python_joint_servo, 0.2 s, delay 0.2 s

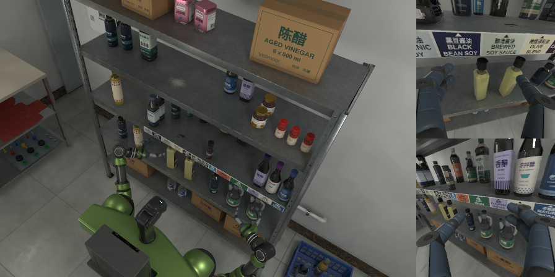R joints 36 23 138 105 -99 75, 504 -240 977, 85 52 -9, 52 -86 0, 75, tips 0 -47 146, 12 45 147, -12 45 146. L joints 46 31 110 89 -107 62, 602 439 890, 93 -22 -30, -23 -97 0, 111, tips 0 65 146, 12 -63 147, -12 -63 146. Torso joints 272. Base. Camera -370 -445 2442, 59 32 -74, 56 -83 8
right.servo_j([0.630, 0.410, 2.400, 1.839, -1.731, 1.306])
right.gripper.move(0.075)
right.move_thumb(0.000, -0.047, 0.146)
right.move_index(0.012, 0.045, 0.147)
right.move_middle(-0.012, 0.045, 0.146)
left.servo_j([0.795, 0.549, 1.925, 1.560, -1.864, 1.079])
left.gripper.move(0.111)
left.move_thumb(0.000, 0.065, 0.146)
left.move_index(0.012, -0.063, 0.147)
left.move_middle(-0.012, -0.063, 0.146)
torso.move(0.272)
base.move(0.000, 0.000, 0.000)

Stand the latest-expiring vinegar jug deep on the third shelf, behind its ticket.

right.move_index(0.012, 0.046, 0.147)
right.move_middle(-0.012, 0.046, 0.146)
left.servo_j([0.692, 0.671, 2.067, 1.627, -1.865, 1.367])
left.move_thumb(0.000, 0.065, 0.145)
left.move_index(0.012, -0.064, 0.147)
left.move_middle(-0.012, -0.064, 0.146)
